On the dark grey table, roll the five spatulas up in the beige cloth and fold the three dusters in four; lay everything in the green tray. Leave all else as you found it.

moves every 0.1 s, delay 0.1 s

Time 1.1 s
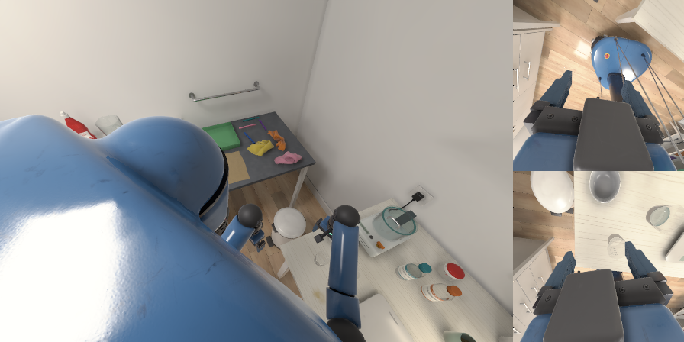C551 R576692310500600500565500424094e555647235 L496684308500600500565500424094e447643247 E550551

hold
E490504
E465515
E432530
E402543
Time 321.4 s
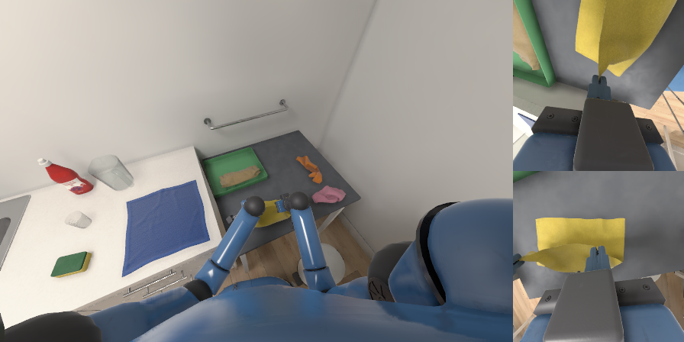C552 R531694349485592536595503531003e553654250 L488695338480594527525532409002e458652255 E490552

R499508513492505497500 L498506516495503497500
R499508513493505498500 L498507516495504497500
R498509513493504498500 L498509515495504498500
R498512512493504497500 L499511514495503498500
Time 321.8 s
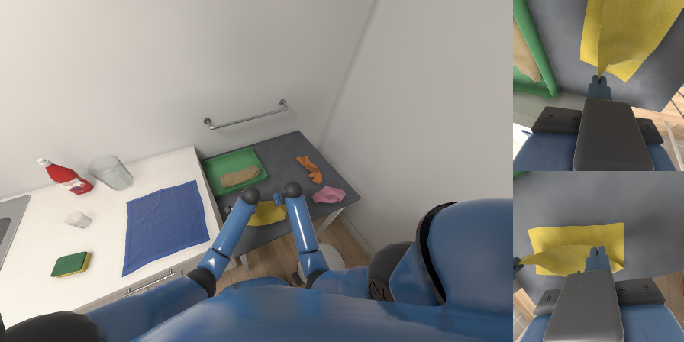C552 R530698355491596526597503524003e550654262 L487699346485597520521523405002e459649263 E490552

R499513511494503497500 L499512513495503498500
R499513510494503498500 L498512513496503498500
R499513510495504498500 L498512513496502498500
R499513510495504498500 L499513511496502498500
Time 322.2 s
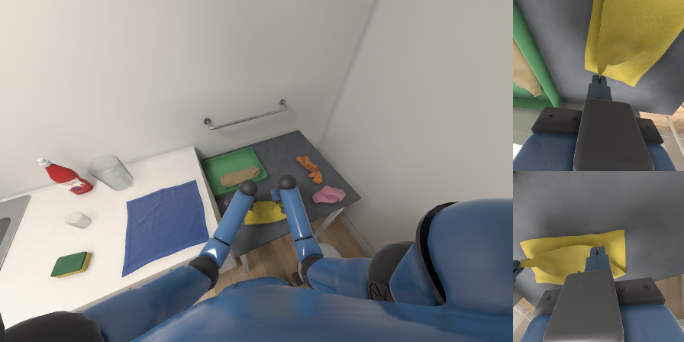C552 R529704360496599516598501519003e548653272 L486704352489598514517516403002e461646270 E490552

R499511508496502499500 L499511509498502499500
R499508505497501499500 L499508506499502499500
R500504501
R500501500500501500500 L500500500
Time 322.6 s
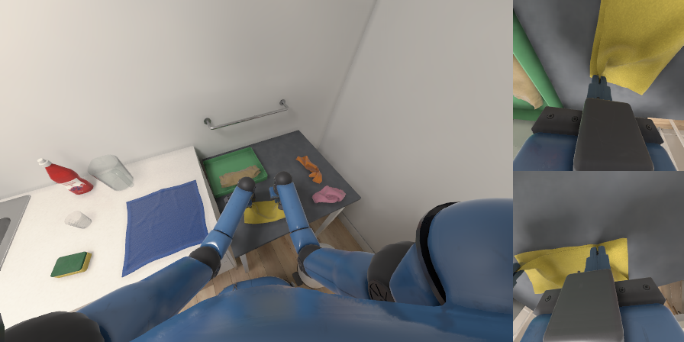C552 R529709363499599510599500515003e547651279 L485709356491599510515511402002e462644276 E490552

hold
hold
R501498500 L500501500
R503497500 L499503500
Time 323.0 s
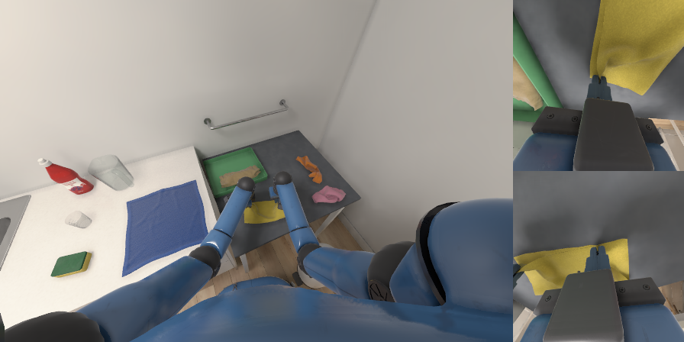C552 R529709364499599510599500514003e547651280 L485709356491599510515511402002e461644276 E490552

R503496500 L499503500499500500500
R503496500 L499502500
R502496501 L499502500
R502497501
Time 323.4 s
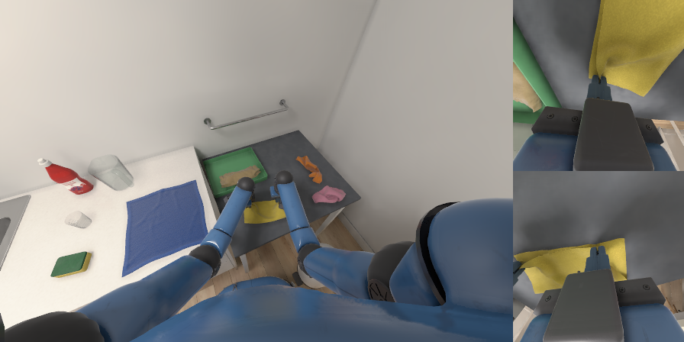C552 R530708364499599510599500515003e547651279 L485710356491599509515510402002e462643277 E490552

R501499500 L500501499
hold
hold
L500499500
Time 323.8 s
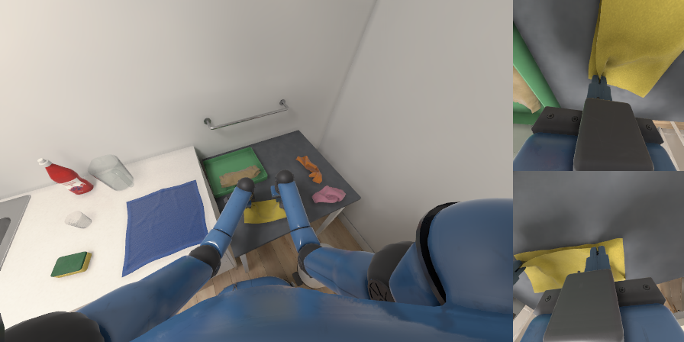C552 R531707364499599510599500515003e547651279 L485711356491599509515510402002e461643277 E490552

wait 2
R500499500500500500540
R501499500500500500540
R501500500500500500540
R500500500500500500540
R500500500500500500533
